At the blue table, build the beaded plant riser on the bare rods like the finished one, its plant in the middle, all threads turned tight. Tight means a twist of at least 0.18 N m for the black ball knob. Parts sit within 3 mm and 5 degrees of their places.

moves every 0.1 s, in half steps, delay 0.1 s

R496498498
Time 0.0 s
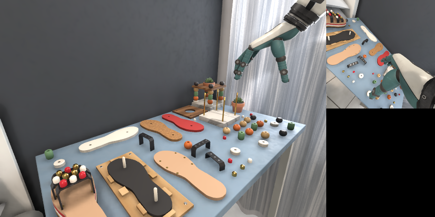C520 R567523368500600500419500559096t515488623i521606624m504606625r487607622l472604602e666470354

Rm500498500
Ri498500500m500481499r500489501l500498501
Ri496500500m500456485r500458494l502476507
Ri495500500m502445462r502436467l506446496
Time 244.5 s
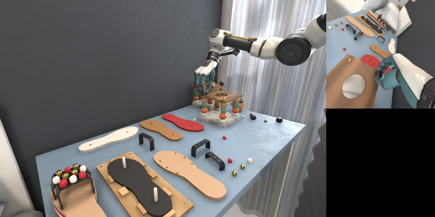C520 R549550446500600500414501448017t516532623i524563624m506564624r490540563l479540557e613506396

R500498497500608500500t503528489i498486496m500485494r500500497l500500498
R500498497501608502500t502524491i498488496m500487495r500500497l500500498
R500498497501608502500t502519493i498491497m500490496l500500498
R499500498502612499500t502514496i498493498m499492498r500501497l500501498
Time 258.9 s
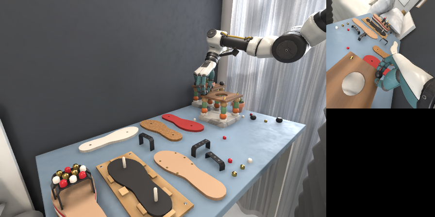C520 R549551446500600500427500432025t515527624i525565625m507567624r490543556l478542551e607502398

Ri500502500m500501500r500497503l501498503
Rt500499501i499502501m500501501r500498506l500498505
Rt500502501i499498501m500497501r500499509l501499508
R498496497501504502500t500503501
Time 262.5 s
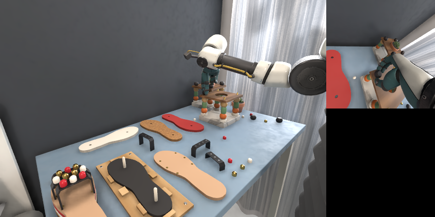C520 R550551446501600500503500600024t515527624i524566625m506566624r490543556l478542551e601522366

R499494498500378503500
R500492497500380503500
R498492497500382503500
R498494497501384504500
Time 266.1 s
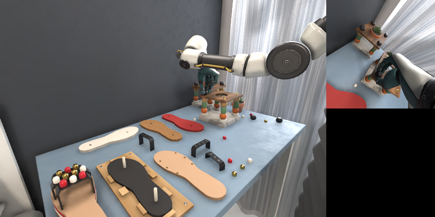C520 R549551446500600500578500563017t514531624i524563625m506563624r490543556l478541551e586512371

R505496496500522500500t503519494
Rt503517495i498493498m500494498
Rt503515495i498494498m500496498
Rt502512497i498495499m500497499
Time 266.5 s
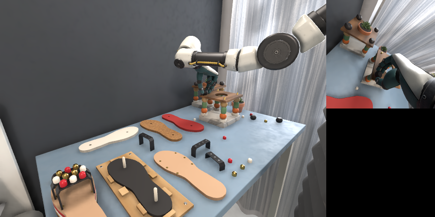C520 R549551446500600501588500548017t514530624i524562625m506563625r490543556l478541551e582506374

R503498498500498500500t501506499i499498500m500499500
R503498498500494500500t499500500i501500500m500501500
R503498498498470501500t500498500i501502500m500503500
R503500498498436501500t500497500i501504500m500505500
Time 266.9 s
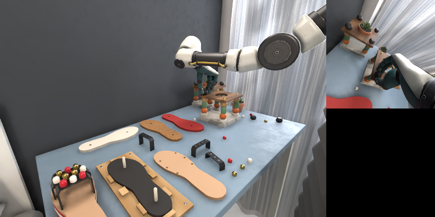C520 R549550446501600501587499549019t515529625i524563625m506563625r490543556l478541551e582506374

R503500498500416500500t500497500i500505500
R500498497501410502500i500503500m500503500
R499498498501410502500
R500498497500410500500t500499500i499501500m500501500r500498503l501498502
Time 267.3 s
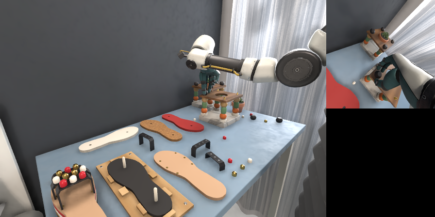C520 R549551446500600500545500589028t515525625i525568625m506568625r490543556l478541551e592517368

R500496497500436500500i499502500m500501500r500498506l501498505
R500496497501470502500r500499505l500499504
Rr500500503l500499503
Rr500500502l500500502
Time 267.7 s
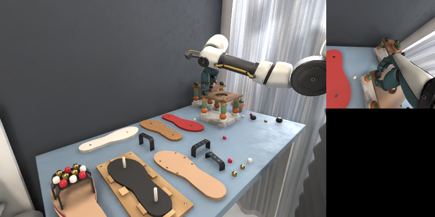C520 R549551446500600500509500600030t514525625i524569625m506569625r490541561l478539555e602522365

Rr500500502
Rr500500502l501500502
R500496497r500500502
Rr500500502l501500502
Rr500500502
Rt501506500i500496500m500496500r500499502l500500502
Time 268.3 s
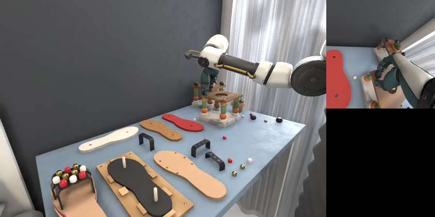C520 R549551446500600500509500600030t514524625i524569625m506569625r490541564l479539558e602522365

Rl500500501
R498496497i500496500
Rt500500499i500496500m500496500
Ri500495500m500496500
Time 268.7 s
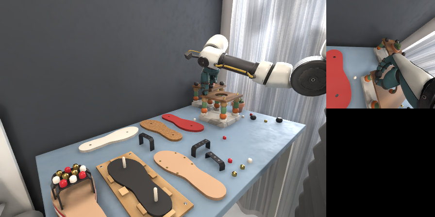C520 R549551446500600500510500600022t515528625i524566625m506565625r490540566l479539560e602522365

Rt500502499i499500500m500501500
R500498497t502515496i499495498m500496498r500501498l500500499
Rt503527492i498490497m500491496r500500497l501500497
Rt504532488i498486495m500487494
R500496500500508500500t504529488r500500497l501501497
R500498500500532500500t504528489i498485495m499486494r500500497l501501497
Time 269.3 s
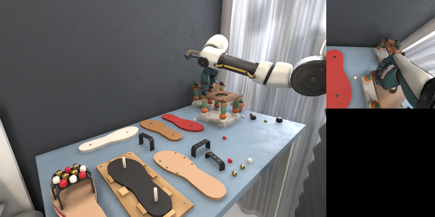C520 R549551446500600500510500600018t514531624i524564625m506564625r490540564l479539557e602522365

R497498500500556500500t504527490m499487495
R497498500502568499500t505529488r500500497l500500498
R498498501500570497500l500500498
R498498501499570498500m499486494r500501497l500500498
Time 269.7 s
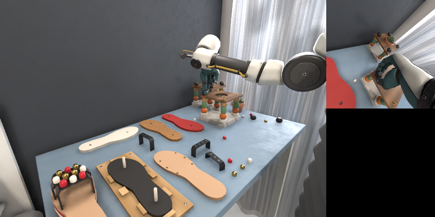C520 R549551446499600500541500591017t512531624i524563625m506564625r490540560l479540554e594519367

R500498500500570500500t508530488l500501498
R500498500500570500500
R503498500500562500500t510529488r500501498l500501499
R503496498502538499500
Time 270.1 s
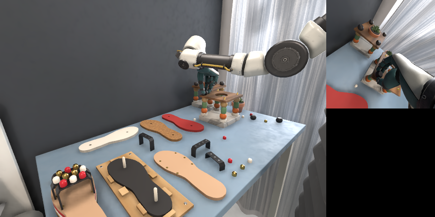C520 R548551446500600500579500562016t510531624i525562625m506564625r490541558l479541552e584509372

R503496498
Rt512530488r499502499l500501499
hold
hold
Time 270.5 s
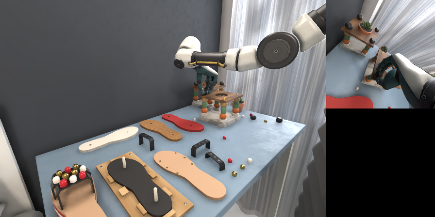C520 R548551446500600500588500548016t511531624i525562625m506564625r490542556l478541551e581505375

R502498499500498500500t508520493i498492497m500491496
R502498499500490500500t501505499i499498499m500498499r500499500
R502498499500462500500t499499500i500501500m500502500
R502498499500430500500t499497500i500503500m500504500
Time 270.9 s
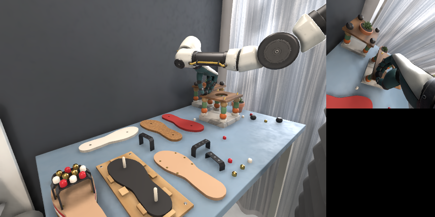C520 R548551446500600500587500549017t512531624i525562625m506564625r490543556l478542551e582506374

R502498496500414500500t500494499i500506500m500507500r500500501l500499501
R504498495502410499500t502494499i500507500m500507500r500499502l500498503
R502496496503410500500t503496500i499504500m500502500r500499506l501497504
R502496496501416502500t503499501m500499501r500499504l501498505
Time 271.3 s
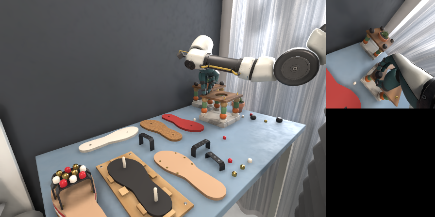C520 R549551446500600499555500584027t511526624i525567625m506569625r490542556l478541551e593517367

R502496496500446500500
R500496497500478500500r500500502
Rl501500502
Rr500500502
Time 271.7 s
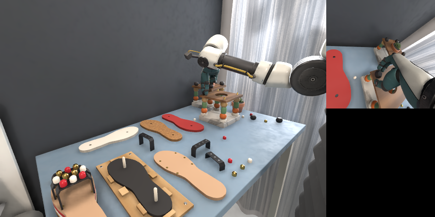C520 R549551446500600500510500600031t515523624i524570625m506570625r490541561l478539556e601522365

Rr500500502l500500502
Ri500500501r500500502l500500502
Rr500500502
R500496497r500500502
hold
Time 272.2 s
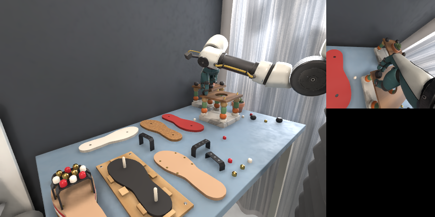C520 R549551446500600500509500600031t515524624i524570626m506569626r490541565l478539560e602522366

Rt500505500i500493500m500495500r500499501
hold
Rt500505500i500493500m500494500
Rt500505500i500498500m500494500
Rt501500500i500498499m500494500
Rt501511497i499492498m500495498r500500499l500500499
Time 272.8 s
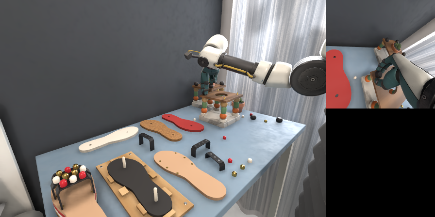C520 R549551446500600500509500600021t515528625i524564626m506563626r490540566l479539560e601522366

Rt502522493i498486496m500491495r500500497l501500497
Rt503531488i497483494m500487492
Rt503522492i498487495m500491495r500500497l501501497
Rt503521493r500500497l501501497
hold
Rr500500497l500500498
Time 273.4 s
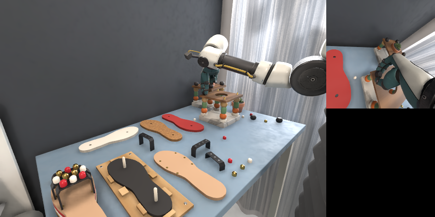C520 R549551446500600500509500600018t514530624i524563626m507563625r490540562l479540556e602522366

Ri497487496r500501497l500500498
R499496496500506500500
R498496497500528500500r500501498l500501498
R498496497500552500500
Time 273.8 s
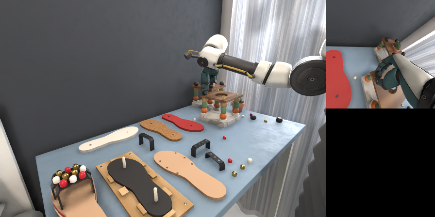C520 R549551446500600500513500599018t514530624i524563626m507563625r490541559l479540553e601522365

R499496498502566499500t505524491i498486495m499488495r500501498
R499496498502568499500t507526490i498485495m499486494l500501499
R499496498500568500500t509529488i497484494m499484493
R502496499500568500500r499501499
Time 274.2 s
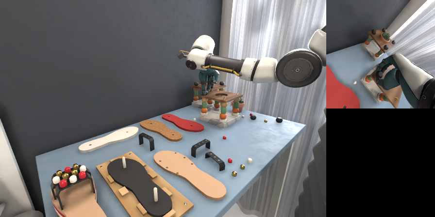C520 R548551446500600500555500584016t511531623i525561625m506564625r490542557l478541551e592517367

R502496499500568500500t511528489
R502496499500564500500r499502499
R503496498500544500500
hold
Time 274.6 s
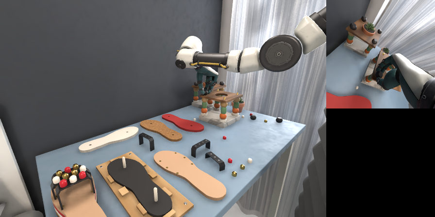C520 R548551446500600500584500554016t511531623i525560625m506564625r490542556l478542551e582507374

Rt512528488
hold
hold
R500498497500498500500t506515496i498492498m499492497
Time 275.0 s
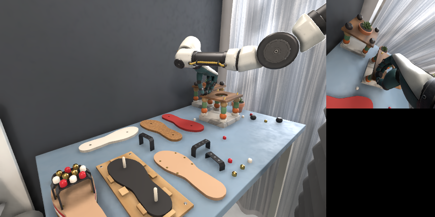C520 R549551446500600500588500548016t512531623i525561625m506563625r489543556l478542551e581505375

R500498497500490500500t499500500i500499500m500501500
R500498497500462500500t499498500i500502500m500502500
R502498496500430500500t499497500i500504500m501504500
R501498494500414500500t501495500i500509500m500507500r500499502l500499501
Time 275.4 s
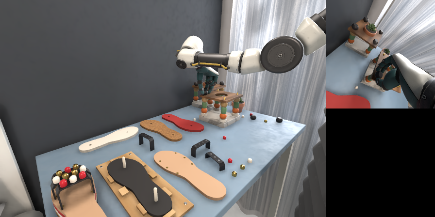C520 R549551447500600500578500563021t512528624i525562626m506565625r489543556l478542551e583508373

R501496494500410500500t502495500i499509499m500506500r501496504l501497503
R500496497501410502500t503497500i499505499m500502500r500499505l501498505
R502496496503416500500i499501500r500499503
R502496496503448500500r500501505l500500502
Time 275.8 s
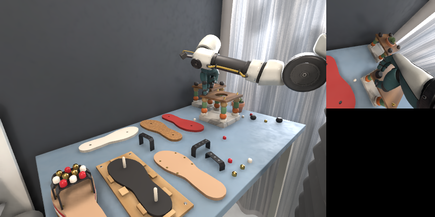C520 R549551446500600500525500597033t514523624i524571625m506571625r490541560l479539555e596520366

R500496497500480500500l500500502
R499496498
Rr500500502l501500502
hold
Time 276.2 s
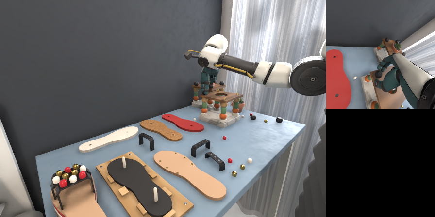C520 R549551446500600500509500600032t514523624i524570625m506570625r490541564l478539557e601522365

Rr500499501l500500502
Rr500499501
Rl500500501
hold
Rt501504500i500495500m500495500
hold
Ri500494500m500495500
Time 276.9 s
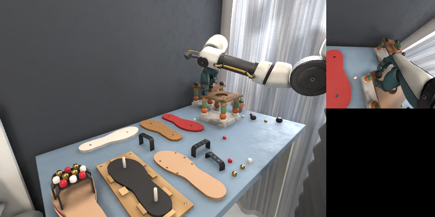C520 R549551446500600500510500600028t515525624i524568626m506567625r490540566l478539559e601522365

Rt500503501i500494500m500495500
Ri500494500m500495500
Rt500500501i500499500m500501500
Rt501510497i499494498m500495498r500500499l500500499
Rt502522492i498489496m499490495r500500497l501500497
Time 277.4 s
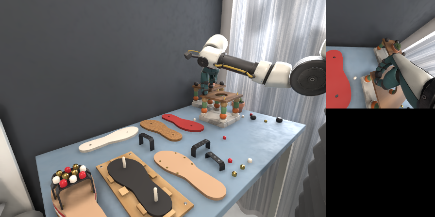C520 R549551446500600500510500600022t515527625i524564626m506564626r490540566l478539559e601522366

Rt503530488i497484494m499485493
Ri497484494r500500497
Rt503529489i497482494m500484494r500500497l501501498
Rl501501498
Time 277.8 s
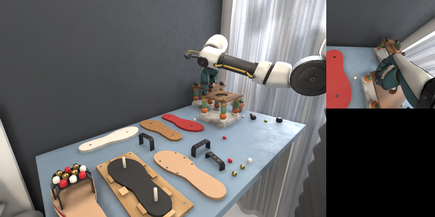C520 R549551446500600500510500600018t515530624i524563626m506563625r490540563l479539556e601522365

Rr500500497l500500498
Rt503529488r500500497l500500498
hold
R499498496500504500500m498485493r500501497l500501498
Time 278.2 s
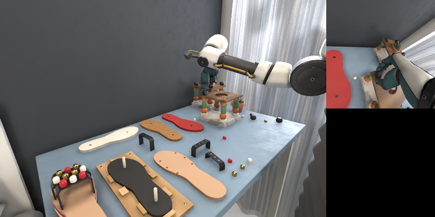C520 R549551446500600500510500600018t515529624i524562626m507562625r490540559l479540554e601522366

R499498496500526500500
R498498497500552500500
R498498497500566500500r499501499l500501499
R499498498500568500500
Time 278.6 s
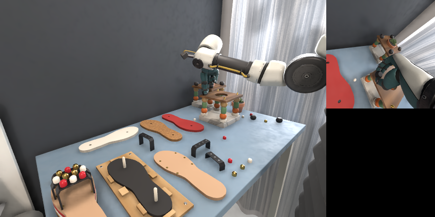C520 R549551446500600500533500594016t512530624i524561626m506563625r490541557l479541552e597520366

R500498497500570500500t509528489i497485494r500501499l500501499
R502496496499570498500
R502496496499570498500t513528489m500483492r500502499
R502496496500564500500
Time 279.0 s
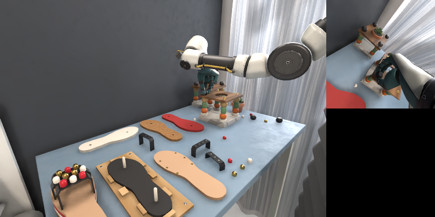C520 R548551447500600500573500568015t509531623i525559625m506563626r490542556l478542551e587512370

R502496496500542500500t514529489
R502496496500518500500
Rt515529488
hold
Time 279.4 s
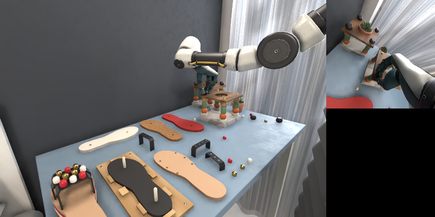C520 R549551447500600501588499548015t509531623i525559625m507563626r490543556l478542551e581505375

Rt516529488
hold
Rt517529488
Rt508515495i498493497m499491496
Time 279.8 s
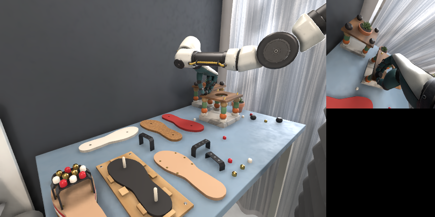C520 R549551446500600501588499548015t510531623i525559625m508563626r490543556l478542551e581505375

R500498497500496500500t499500500i500499500m500499500
R500498497498474501500t498498500i500502500m500502500
R501498494498440501500t499496500i500504500m500504500
R501498494500412500500t501493500i500509500m500507500r500499502l500499501
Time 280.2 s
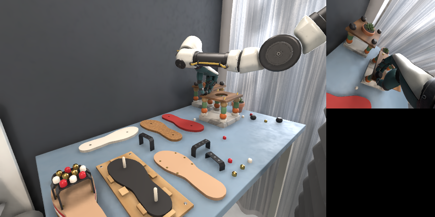C520 R549551446500600500581500559020t510528624i526561625m507565626r490543556l478542551e582507374

R501498494503400500500t503494500i499510500m499507499r500496504l501497503
R502496496503420500500t504497501i498507500m499503500r500499505l501498505
R502494496503458500500t503500501i498502500m499500500r500499503
Rt502501500i499499500r500501505l500500502
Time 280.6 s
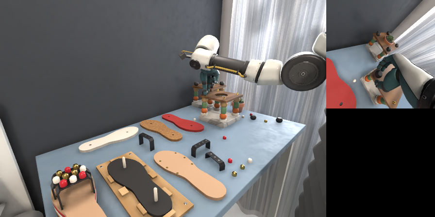C520 R549551446500600500535500594034t513522624i524571625m507571625r490541560l479539555e595519366

R499496498500500500500l500500502
R499498498t501501500
Rr500500502l500500502
Rl500500502
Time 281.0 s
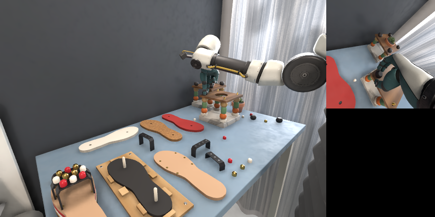C520 R549551446500600500533500594032t514523624i524570625m506570626r490542564l478539557e596520366

Rr500499501
Rr500499501l501500502
Rt500505500i500495500m500494500
hold
Rt500505500i500495500m500494500
Rt500505500i500495500m500494500
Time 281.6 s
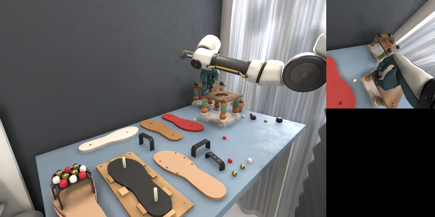C520 R549551446500600500533500594024t515527624i524566625m506566626r490540566l479539560e596520366

Rt501500500i500499500m500499500
Rt501511497i499495498m500494497r500500499l500500499
Rt502523492i498489496m499489494r500500497l500500497
Rt503531488i498485495m499485493
Rt504529488r500500497l501500497
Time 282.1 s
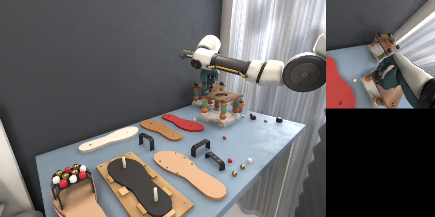C520 R549551446500600500533500594019t515530624i524564625m506563625r490540565l479539559e596520366

Rt504529488i498485495m500485494r500500497l501501498
Rl501501498
Rr500500497l500500498
hold
Rr500500497l500500498
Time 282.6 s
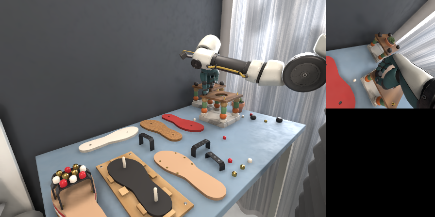C520 R549551446500600500533500594017t515531624i524563625m507563625r490540560l479540554e596520366

hold
hold
R500498500r499501498l500501498
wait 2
R498498501500528500500t504529488r500502499l500501499
R498498501500554500500
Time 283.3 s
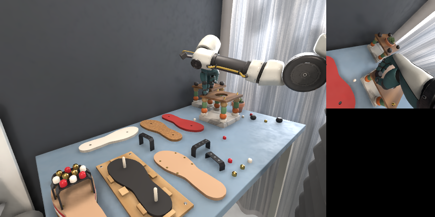C520 R549551446500600500535500594017t515531624i524563625m507563625r490541556l478541551e596520366

R497498500500568500500
R497498500500570500500t508530488m498485493
R499498498500570500500
R502496499500566500500t515530488i497489496m498483492
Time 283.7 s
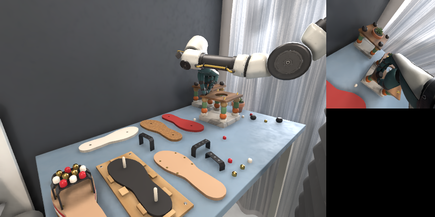C520 R548551447500600500573500568016t506531623i524560624m507564626r490543556l478542551e587512370

R502496496500544500500
Rt519529488
R500496497
hold
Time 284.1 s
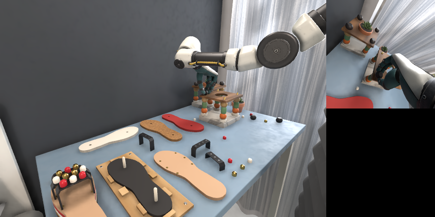C520 R548551447500600500588500548015t506532623i524560624m506563625r490543556l478542551e581505375

Rt519530487
hold
hold
R502496499t506515495i499494498m500491496
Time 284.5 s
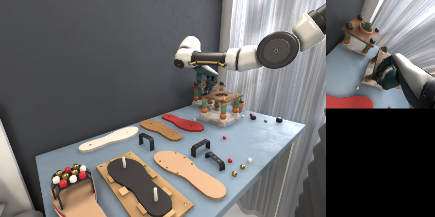C520 R548551446500600500587500549016t513532624i524561625m506564626r490543556l478542551e581505375

Rt498500500i500499500m500499500
R502494499t498498500i500502500m500502500
R502492499t499497500i500504500m500504500
R503478498500500500500t501490500i500511500m500510499r500499502l500499501
